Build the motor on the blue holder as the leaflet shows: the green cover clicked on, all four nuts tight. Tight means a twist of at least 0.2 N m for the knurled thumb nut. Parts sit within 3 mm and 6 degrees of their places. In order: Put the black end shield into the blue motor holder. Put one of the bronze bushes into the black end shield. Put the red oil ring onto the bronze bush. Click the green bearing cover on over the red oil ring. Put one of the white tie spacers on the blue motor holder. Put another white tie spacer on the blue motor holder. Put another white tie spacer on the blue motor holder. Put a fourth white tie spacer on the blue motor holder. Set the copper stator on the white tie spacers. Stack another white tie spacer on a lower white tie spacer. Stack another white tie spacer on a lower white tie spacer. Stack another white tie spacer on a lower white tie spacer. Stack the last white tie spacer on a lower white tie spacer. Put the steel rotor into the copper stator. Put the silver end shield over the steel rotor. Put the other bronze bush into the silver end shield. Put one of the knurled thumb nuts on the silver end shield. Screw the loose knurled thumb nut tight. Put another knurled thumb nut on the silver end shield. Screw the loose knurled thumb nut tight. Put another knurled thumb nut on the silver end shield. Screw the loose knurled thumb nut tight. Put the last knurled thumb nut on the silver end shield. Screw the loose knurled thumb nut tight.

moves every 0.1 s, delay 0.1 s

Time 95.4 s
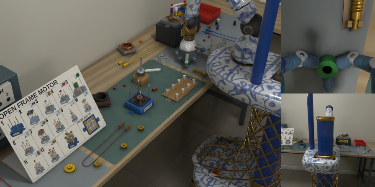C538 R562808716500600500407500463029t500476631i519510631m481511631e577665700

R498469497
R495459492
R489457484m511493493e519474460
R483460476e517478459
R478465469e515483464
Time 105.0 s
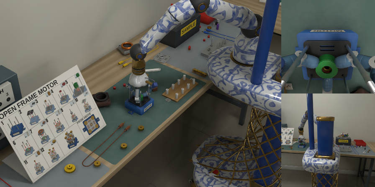C538 R499799627501600500407501462029t500475631i519509631m481509631e559682639

hold
R500503500
hold
R500504501
R501503501
R502502501
R501502500
hold
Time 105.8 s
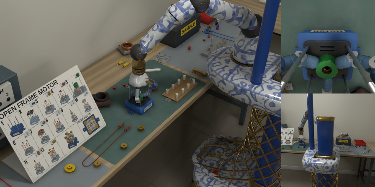C538 R499799627501600500407501462029t500475631i519509631m480509631e559682639

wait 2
R500503501
R502502500
R503501499
R502501500
R502500500
R502500499
R501501498
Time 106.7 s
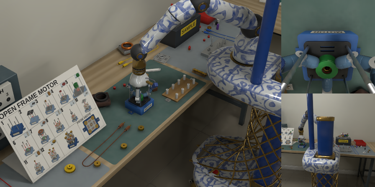C538 R499799626501600500407501462029t500476631i518510631m480509631e559682639

R501502499
hold
R501503499
hold
R500501498i492492495m510493494
hold
R500501497
R499499498
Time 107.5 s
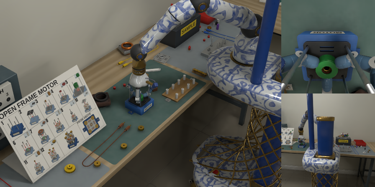C538 R499799626501600500407501462029t500476631i519509631m480509631e559682639

R499500499
R500501500
R500502500
R500503499
R500503500
R499503499
R498501499
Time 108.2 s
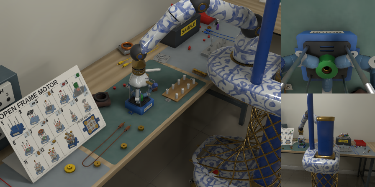C538 R499799626501600500408501462029t500476631i519509631m480509631e559683639

R497501500
hold
R499500501
hold
R500501500
R500502500
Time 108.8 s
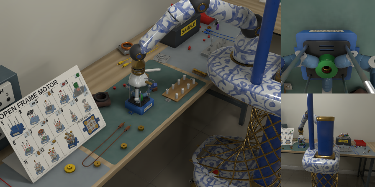C538 R498799626501600500407501462029t500475631i519509631m481509631e559683639

hold
R500503500i490494495m509493495
R499503501
R499501502
R499501503
R499501503
R499500503
R500500502
R501501501
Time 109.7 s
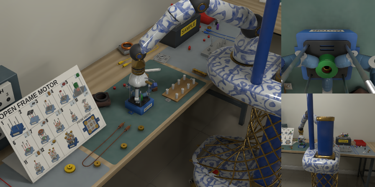C538 R498799627501600500407501462029t500475631i520509632m481509631e559683639

R500502501
R500503501
hold
R500502502
R501501504
hold
R500501504
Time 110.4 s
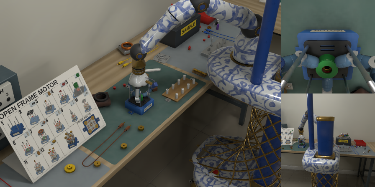C538 R499799627501600500407501462029t500476631i520509632m481509631e559682639

R501500503
R501500501
R501501501t500510494i489494493
R501502501
R501503501
R500503501
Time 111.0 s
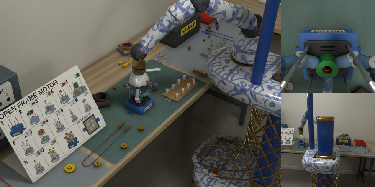C538 R499799627500600500407501462029t500476631i519510632m481510631e559682639

R501503502
R502502503
R502501502
R501501501
R500502501
R500503501
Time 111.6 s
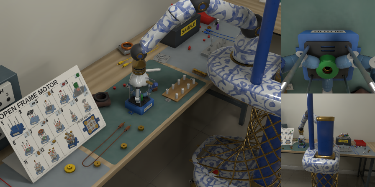C538 R499799627501600500407501462029t500476631i519510631m481510631e559682639

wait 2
R501503501
R502502501
R503501501
R503501500
R502500500
hold
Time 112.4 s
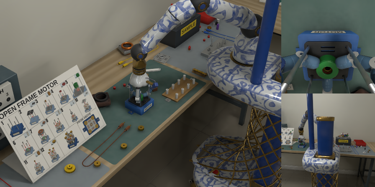C538 R499799627500600500407500462029t500476631i519510631m480510631e559682639

R501502501
R501503501
R500503501
R500504500
R501503500t500509496i491492494m510492494
R501502499
R501502500
R500502500
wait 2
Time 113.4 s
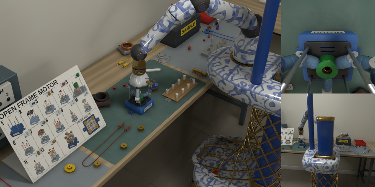C538 R499799627501600500407501462029t500476631i519510631m480509631e559682639

R501503500
R500502498
R500501497
hold
R499500498
R500499498
R500501499
hold
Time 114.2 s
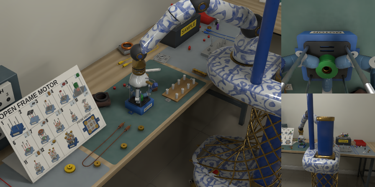C538 R499799626501600500408501462029t500476631i519510631m480509631e559682639

R500502500
R500503500
R500503499
R499502498
R498501498
R499501499
R500502501
hold
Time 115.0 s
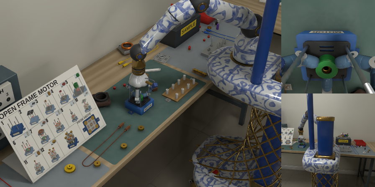C538 R499799626501600500408501462029t500476631i519509631m480509631e559683639

R500503500
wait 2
R499502500
R497502500
R497501500
R498500501
R499500501
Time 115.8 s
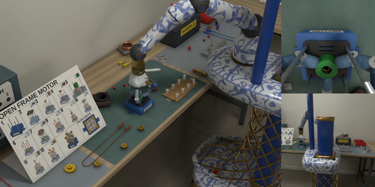C538 R498799626501600500407501462029t500475631i519509631m481509631e558683639

R500501501
R500502501t500510494i491494495
hold
R500503501
R499502501
R498501502
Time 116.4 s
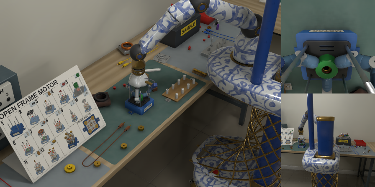C538 R498799626501600500407501462029t500475631i519509631m481509631e558683639

R500501502
R501502501
hold
R500503501
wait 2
R500502503
R499501504
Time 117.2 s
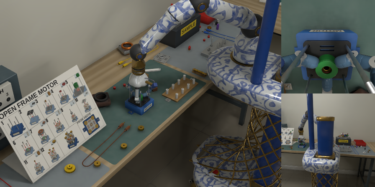C538 R498799627501600500407501462029t500475631i520509631m481509631e559683639

hold
R501500503
R501500502
R500502501
hold
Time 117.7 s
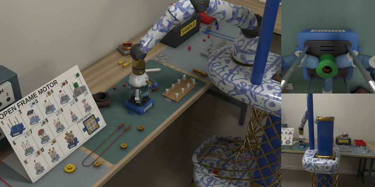C538 R499799627501600500407501462029t500475631i520509631m481509631e559683639

R500503501
hold
R500502502
R501501503
hold
R502500503t500510495i489495495m508492495
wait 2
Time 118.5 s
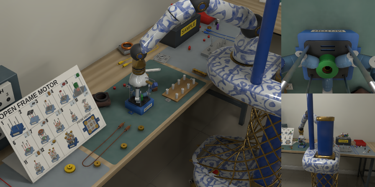C538 R499799627500600500407500462029t500476631i520510632m481510631e559682640

R501500503
R501501503
R501503503
R501505503
R501507503
R501509503
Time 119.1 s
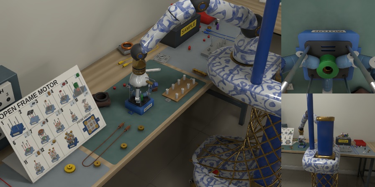C538 R499799627500600500407500462029t500477630i520510632m481510631e559682640

R501510503
R501511503t500507498i487493493m512495494
R501513503
hold
R499500500500500500500
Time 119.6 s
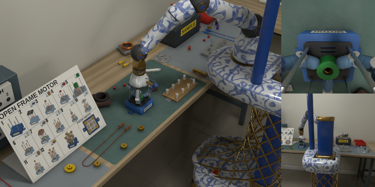C538 R499800627500600500407500462029t500477630i520511630m481510630e558683639

hold
hold
hold
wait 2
R500500501t500509496m511494494
R500498501
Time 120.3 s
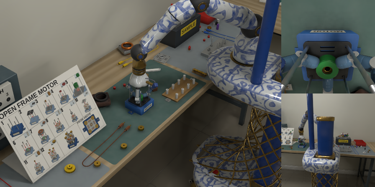C538 R499800627500600500408500462029t500476631i519510631m481510631e559682639

R500498501
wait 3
R500498501t500504498i494497497m506496497
Rt500500499i499500500m501500500
R500498501t500499500i501500500m499500500
Rt500498500i501501500m499501500
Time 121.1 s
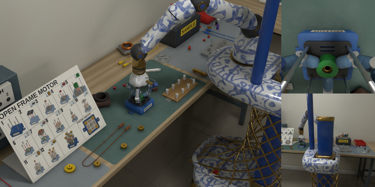C538 R499799627500600500407500462031t500475632i520511632m481511632e559682640

R500498501i501501499m498501499
R500496500t500497499i502501499m498501499
R500485500t500497500i502501499m497501500
R501471500t500498500i502502500m497502500
R501459500t500500501i502502501m498502501
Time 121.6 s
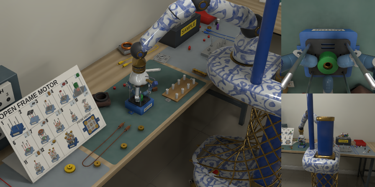C538 R498794627500600500407500462037t500472631i523512631m478512631e561678641

R502455501500501499500t500500501
R512461503500505499500m499501501
R524471507500509500500
R535483510500513500500
R542495512500516499500
